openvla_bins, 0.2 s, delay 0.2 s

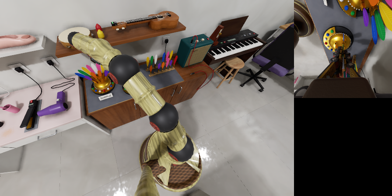R -272 -234 779, 41 29 86, -39 -80 46, 2. Base. Camera 808, 1 -51 -86

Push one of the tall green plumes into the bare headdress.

130 129 131 128 128 128 0 128 128 128
